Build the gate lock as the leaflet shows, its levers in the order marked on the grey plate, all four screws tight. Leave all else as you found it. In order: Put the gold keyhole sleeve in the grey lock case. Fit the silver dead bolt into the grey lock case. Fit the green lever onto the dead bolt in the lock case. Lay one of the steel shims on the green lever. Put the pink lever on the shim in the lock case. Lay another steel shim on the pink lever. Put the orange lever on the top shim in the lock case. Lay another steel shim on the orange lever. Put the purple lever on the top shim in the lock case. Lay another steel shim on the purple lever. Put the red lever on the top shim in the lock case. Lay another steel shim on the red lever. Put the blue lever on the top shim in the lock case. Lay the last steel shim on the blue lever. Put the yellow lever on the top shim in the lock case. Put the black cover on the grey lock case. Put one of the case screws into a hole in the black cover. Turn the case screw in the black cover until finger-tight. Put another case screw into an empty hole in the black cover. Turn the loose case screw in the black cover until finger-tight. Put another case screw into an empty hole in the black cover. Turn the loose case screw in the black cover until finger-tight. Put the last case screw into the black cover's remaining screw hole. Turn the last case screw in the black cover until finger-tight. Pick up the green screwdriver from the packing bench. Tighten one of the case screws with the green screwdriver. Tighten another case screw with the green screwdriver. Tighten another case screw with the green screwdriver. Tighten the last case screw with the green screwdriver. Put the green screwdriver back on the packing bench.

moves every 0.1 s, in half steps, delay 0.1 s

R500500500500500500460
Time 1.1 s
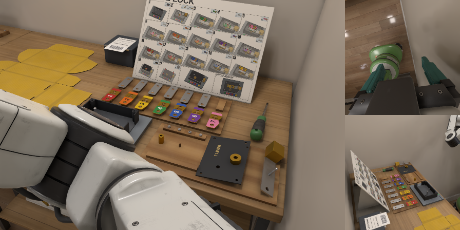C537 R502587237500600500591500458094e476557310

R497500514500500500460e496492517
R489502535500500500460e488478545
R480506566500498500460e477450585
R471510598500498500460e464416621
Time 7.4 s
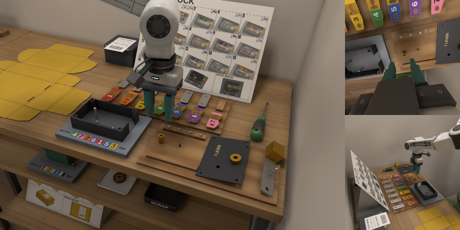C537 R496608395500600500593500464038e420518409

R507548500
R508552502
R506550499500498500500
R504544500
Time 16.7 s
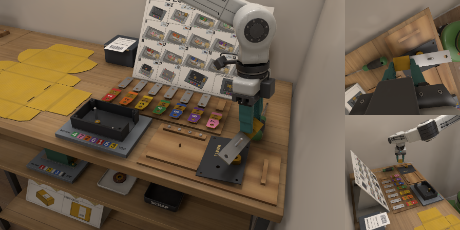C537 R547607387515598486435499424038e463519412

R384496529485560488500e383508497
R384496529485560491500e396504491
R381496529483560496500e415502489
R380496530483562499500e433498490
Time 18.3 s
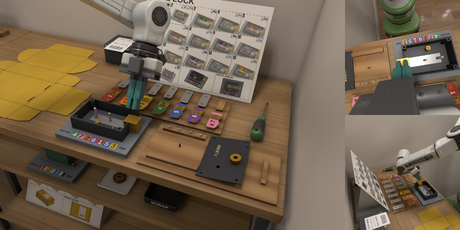C537 R478610405481584450407500536000e422519409

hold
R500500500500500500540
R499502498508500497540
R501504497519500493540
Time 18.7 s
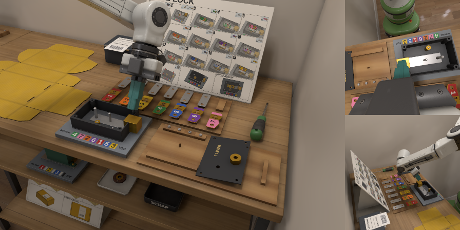C537 R478610405481586452407499536000e421519409

R499508498527500490540
R499510498530500488540
R499510498532500487540
R499508498534500486500e467478492
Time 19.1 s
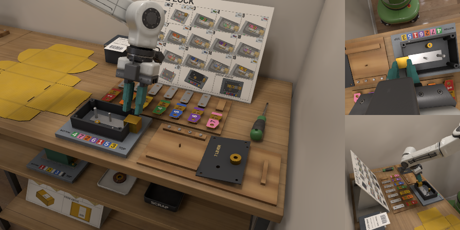C537 R478612404488595471407499536032e414516407

R500508500534500486500e470478493
R499508498534500486500e474484492
R499506498529500489500
R501504497521500492500
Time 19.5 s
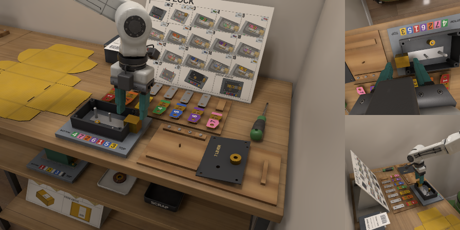C537 R478614404498600495407500536054e409512406

R502502499511500495500
hold
hold
R500512500500500500500
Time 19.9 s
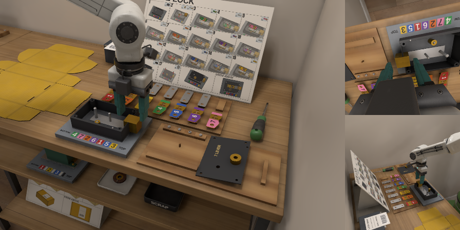C537 R478614404500600500407500535054e408512405

R500524500
R499528498
R499524498
R500516500
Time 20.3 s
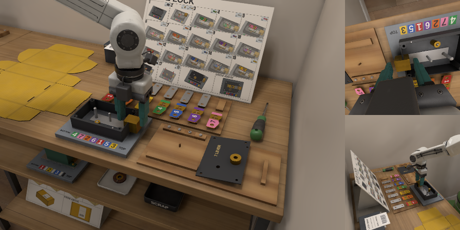C537 R478620404500600500406500535054e408516405

R500506500
hold
R499498498502500499460
R500498500502500499460
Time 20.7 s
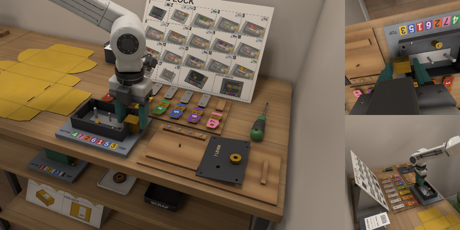C537 R478620404500600500407500536054e409516405

R500500500500500500460
R500500500
R500500500500500500460
R500498500500500500460
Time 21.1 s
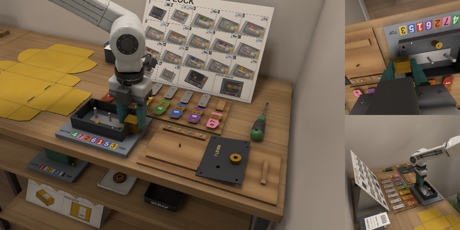C537 R478621404500600500406500535039e408516405

R500498500500500500490
R500498500500500500490
R500498500500500500490
R500494500
R500488500
R500484500
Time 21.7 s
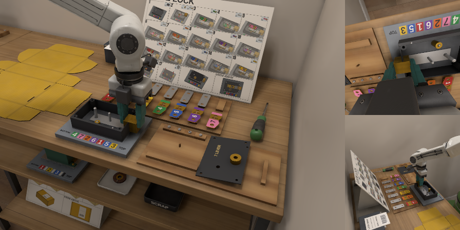C537 R478620404500600500407500535038e408516405

R500486500
R500488500
hold
hold
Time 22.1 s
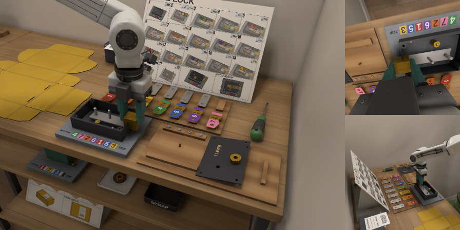C537 R478618404500600500406500535038e408515405

hold
R500502500501500502500
R500508500
R499510498
R499510498500500500510
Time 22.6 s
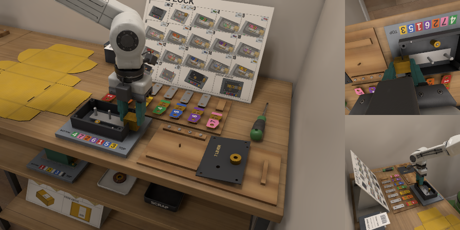C537 R478619404500600500406500535038e408516405

R502506499
hold
hold
hold
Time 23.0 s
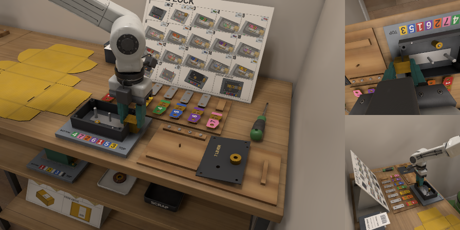C537 R478621404500600500406500535042e409517405

hold
hold
hold
R499476498
R501452502500492500495
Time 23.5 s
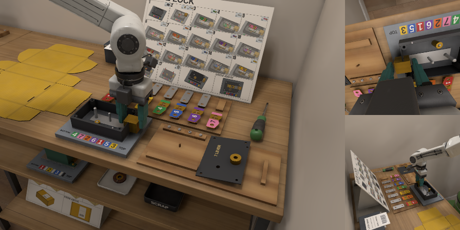C537 R478620404500600500406500535048e408515405

R508448514500464500500
R516460526500432500500
R521478534500408500500
R523492537500394500500e507534493
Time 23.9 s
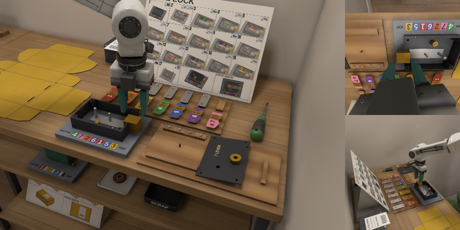C537 R480611408500600500400500502043e407515404

R526500538500390500500e513536494
R527500540500388500500
R527500540500388500500
R525500541500388500500
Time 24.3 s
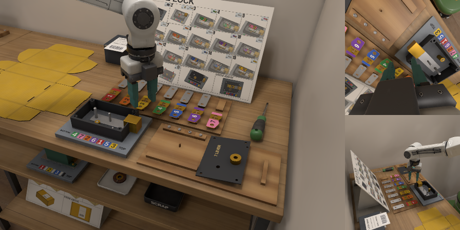C537 R485610415500600500423500437043e409521403

R525500541501388502500e523534495
R524498539503388501500e527530498
R526498538502390499500e529530498
R527500540500390500500e530532496
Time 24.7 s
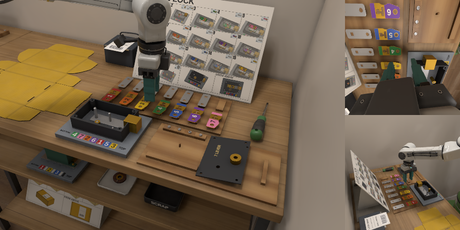C537 R491610425500600500504500400043e415531402

R527500540500388500500e534530498
R526500538502390499500e534528498
R522500536503402501500e532524499
R518506529500416500500e529520498
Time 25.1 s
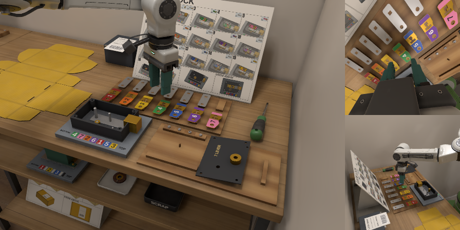C537 R496610433500600500574500433043e422537401

R514532519500442500500
R507554512500468500500
R504556502502488499500
R500542500
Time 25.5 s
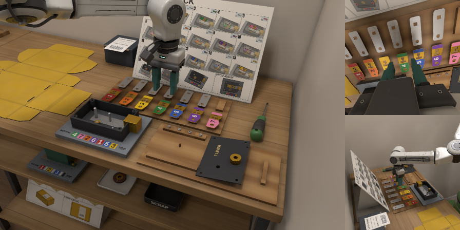C537 R499618437500600499593500464043e427542399

R498522501
R500508500500500500500
hold
hold
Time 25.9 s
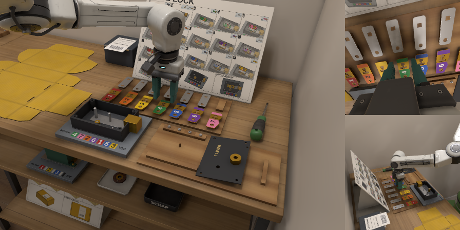C537 R499623437500600500594500465043e428544398

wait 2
R500506500
R500516500
R499520498
R499516498501500502460
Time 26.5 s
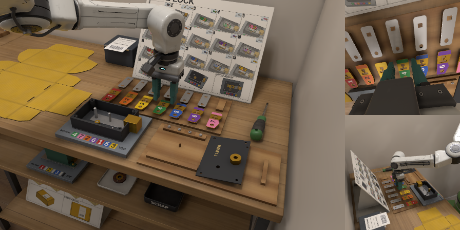C537 R499624437500600500594500465043e428544398

R500508500501500502460
R502502499500500500460
R500500500500500500460
hold
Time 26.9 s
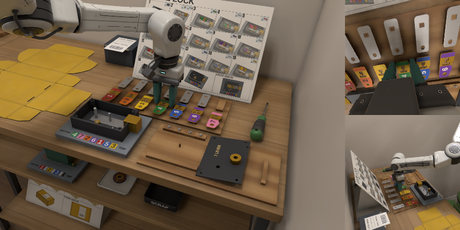C537 R499626437500600500594500465032e429545398

hold
R500496500
R500476500
R499452498500502500500e484478512
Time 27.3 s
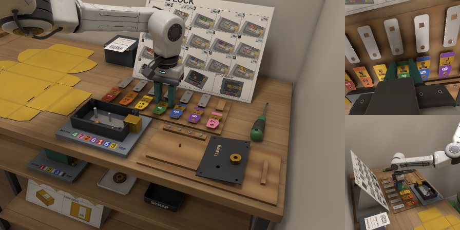C537 R499626437499600500594501465031e429545398

R490428492500512500500e471468513
R479418485499526498500e458462512
R461442470497550499500e442466501
R442478456498572501500e432476488
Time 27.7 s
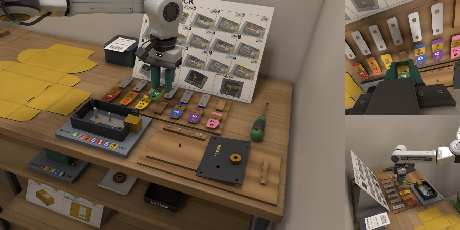C537 R494610434500600500585500447031e420537400

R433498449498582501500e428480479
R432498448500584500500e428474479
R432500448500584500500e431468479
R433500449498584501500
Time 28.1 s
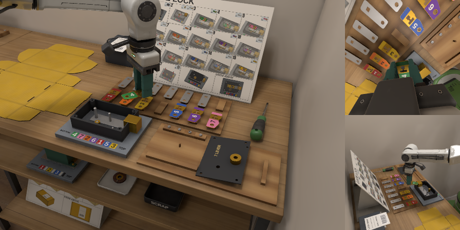C537 R482610424500600501546501411031e408534396

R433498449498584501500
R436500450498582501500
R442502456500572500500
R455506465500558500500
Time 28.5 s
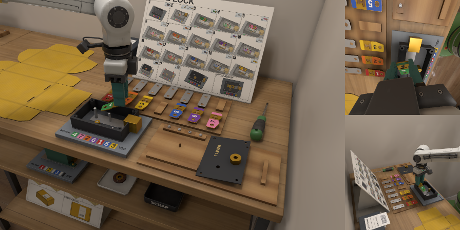C537 R467610412500600500482500402017e392525390

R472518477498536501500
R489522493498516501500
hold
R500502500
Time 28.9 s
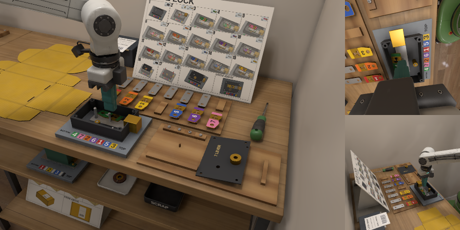C537 R463614410500600500465500406000e389523388

hold
R500500500500496500540
R498500501500486500540
R497500502498472501540
R496500505499454503540
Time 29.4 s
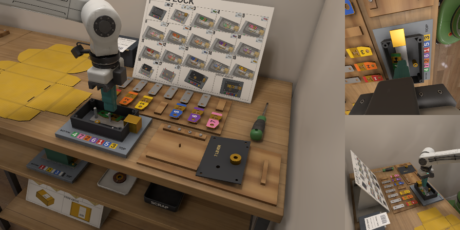C537 R463614410500600500472500404005e389525387

R494498506499442503540
R494498506499438503540
R493500504499438503540
R496500505499438503540
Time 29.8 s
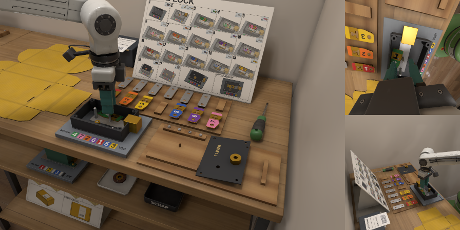C537 R462614411498600498513499401041e389530384

R494500506498438504535
R494500506498438504500
R495500503499438503500e502522485
R496500505499438503500
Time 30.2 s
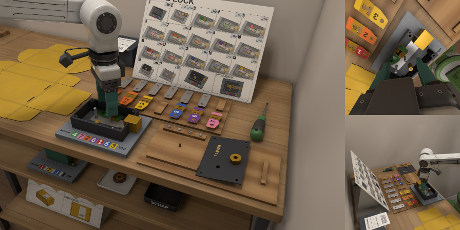C537 R460614412497600496551498414072e389535381

R494500506499440503500
R494500506499446503500
R497500502499456503500
R498500501498468501500
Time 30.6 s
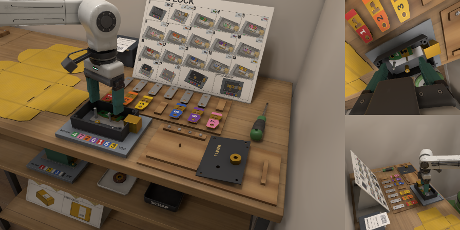C537 R459614413497600494583499444080e390540377

R498500501498480501500
hold
hold
hold
